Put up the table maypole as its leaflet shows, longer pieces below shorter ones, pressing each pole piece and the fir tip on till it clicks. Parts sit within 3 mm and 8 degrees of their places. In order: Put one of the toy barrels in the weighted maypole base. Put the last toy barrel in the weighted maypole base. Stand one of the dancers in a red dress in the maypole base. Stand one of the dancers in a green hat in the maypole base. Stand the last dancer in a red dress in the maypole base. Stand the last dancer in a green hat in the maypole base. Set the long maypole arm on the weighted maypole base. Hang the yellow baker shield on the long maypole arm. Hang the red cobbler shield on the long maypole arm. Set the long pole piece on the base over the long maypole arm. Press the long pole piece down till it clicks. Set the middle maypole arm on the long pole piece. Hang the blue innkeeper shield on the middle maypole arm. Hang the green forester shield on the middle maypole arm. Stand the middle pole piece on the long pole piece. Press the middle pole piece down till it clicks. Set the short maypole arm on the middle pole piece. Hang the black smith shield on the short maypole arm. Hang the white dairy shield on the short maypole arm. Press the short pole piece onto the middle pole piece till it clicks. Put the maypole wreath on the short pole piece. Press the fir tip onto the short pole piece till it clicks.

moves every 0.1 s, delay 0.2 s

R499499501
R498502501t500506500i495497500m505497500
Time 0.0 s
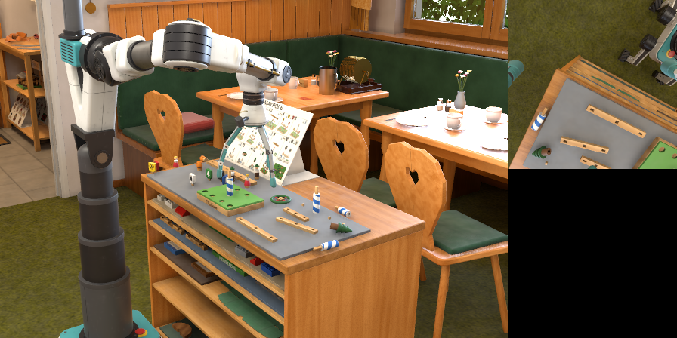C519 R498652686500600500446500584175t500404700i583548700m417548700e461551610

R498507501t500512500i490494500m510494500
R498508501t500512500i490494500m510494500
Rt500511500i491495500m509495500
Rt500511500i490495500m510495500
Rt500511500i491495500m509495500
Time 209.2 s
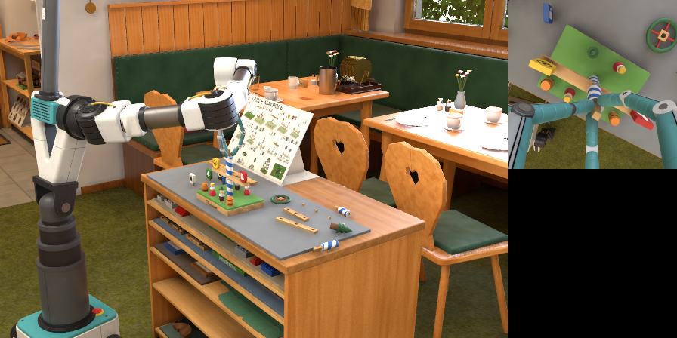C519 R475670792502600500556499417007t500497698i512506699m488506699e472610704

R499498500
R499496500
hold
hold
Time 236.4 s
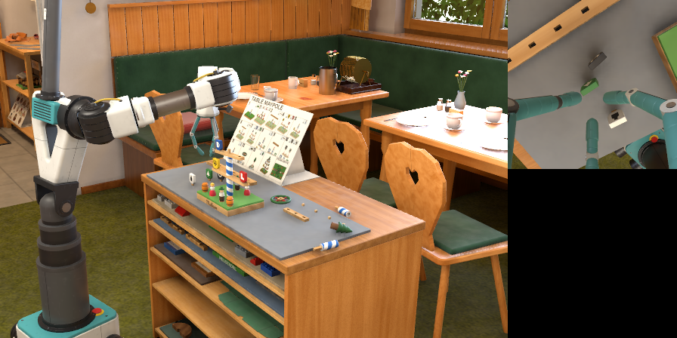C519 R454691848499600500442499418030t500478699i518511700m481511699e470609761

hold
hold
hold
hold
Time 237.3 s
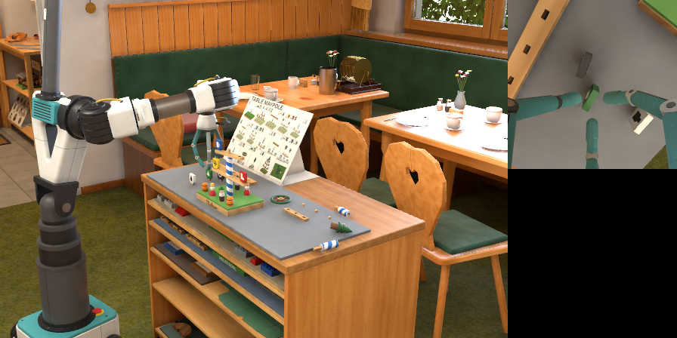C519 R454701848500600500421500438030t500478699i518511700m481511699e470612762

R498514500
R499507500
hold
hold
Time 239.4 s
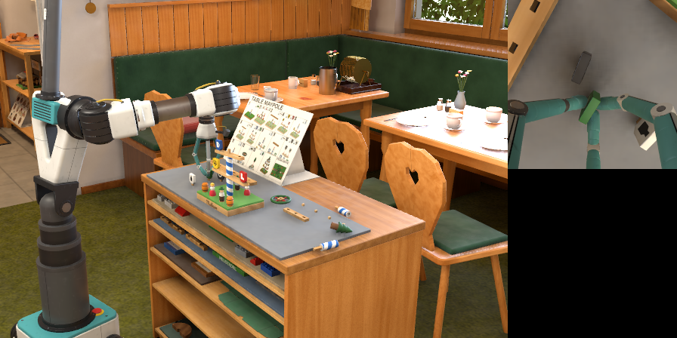C519 R453708848500600500422500438009t500487700i508506699m492506699e470615763

R521452496500501500500t500503499i501499500m499499500
R531444487m498499500
R536441476500502500500i502499500
R537442464
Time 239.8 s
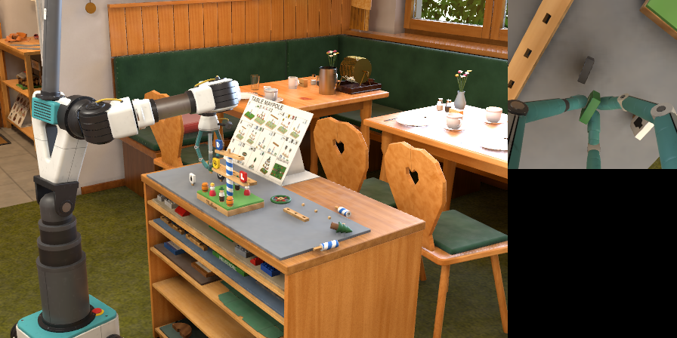C519 R458696848500600500422500438010t500487700i508507699m492507699e470609759

R537445456500502500500i501498500m500498500
R535450449t500504499i497497499m503497499
R533454444t500505498i495496498m504496498e504487445
R531458439499501500500i496496498e502490442
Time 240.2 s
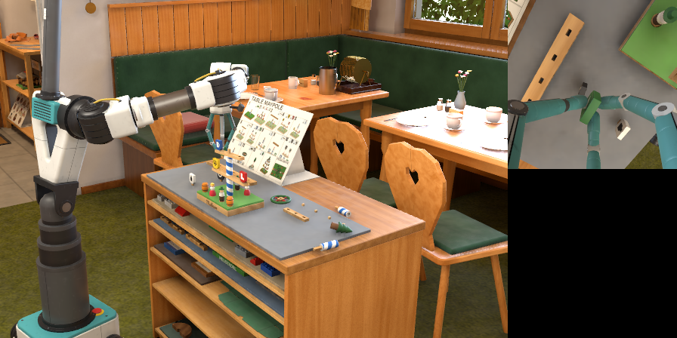C519 R470678836500600500420500440011t500487700i509507699m491507699e473603744

R529461436499502500500t500505499i499497499m501498499e500494442
R527465433i499497499m501497499e498499441
R524469430499502500500t500508498i496495498m504495498e495501438
R520474428t500507498i497496499m503496499
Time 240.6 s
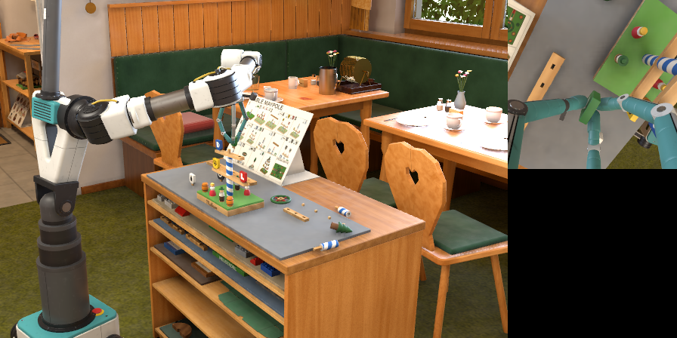C519 R481665817500600501419500441009t500487700i507507698m492507698e473600725

R514478426499502499500t500505498i499497499m501497499
R504486428t500504499i501498500m499498500
R495495434
R489504451499501500500t500503499i502498500m498499500
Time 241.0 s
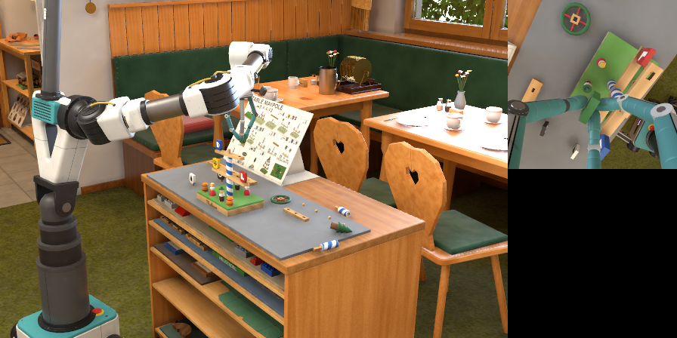C519 R488656793500600501418500443008t500487700i507507698m493507698e470602704

R486510469m498499501
R489508486t500503499i502499501
R493505495t500504499i500498500m500497500
Ri498497499m503496499
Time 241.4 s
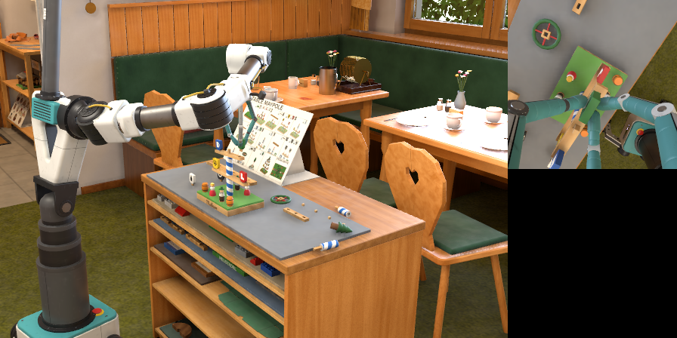C519 R485658777500600500418501443010t500487700i508507698m491507699e467608692

Rt500503499i499498499m501498499
Ri500498500
Ri501498500m499499500
R498499500501500499500m499499500
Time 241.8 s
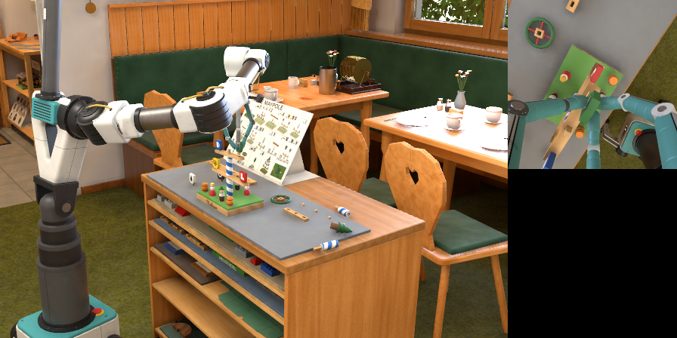C519 R485659776500600500418500443010t500487700i508507699m492507699e467608692

R498502501503500497500m499498500
R498503501504500496500
R498505501i500498500m500498500
R498505500m501498500
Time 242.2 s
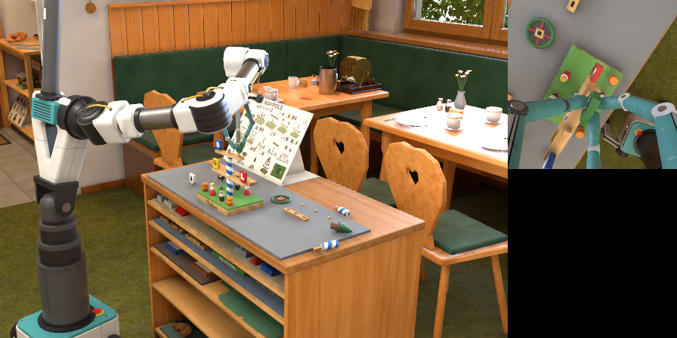C519 R485659777502600501418502443011t500487700i509507699m491507699e466609691

R499506500
R499506500m500498500
R499506500i500499500m499499500
R498506500t500502500
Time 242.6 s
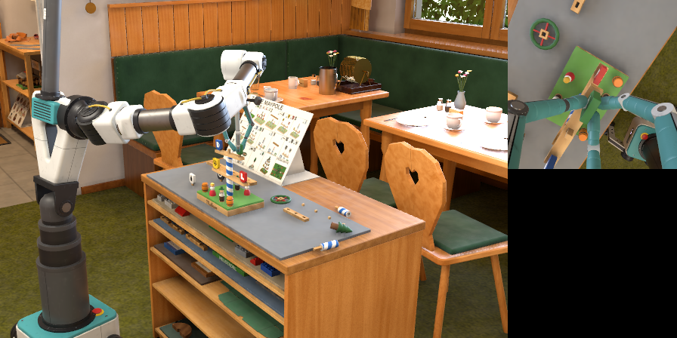C519 R485662777504600503418505444010t500487700i509507699m491507699e466610689

R498505500i501499500
R498505500t500502499m499499500
hold
Rt500502499
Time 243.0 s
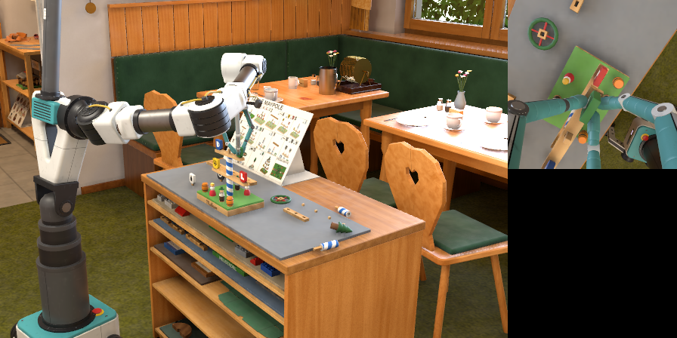C519 R485664777504600503418505444011t500487700i509507699m491507699e466611689

Ri501498500
Rt500505499i498496499m502497499
Ri497496499m503496499
Ri497497499m502497499
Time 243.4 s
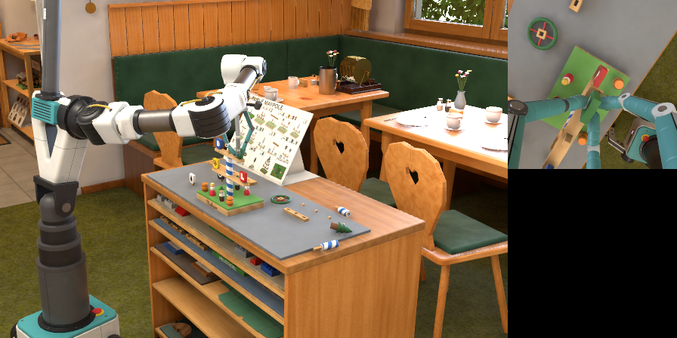C519 R485665777504600503418505444012t500487700i509507699m490508699e466611689

Rt500502499i499499499m501499499
Rt500499500i501500500m499501500
Ri502501500m498501500
Rt500498500i503501501m497501501
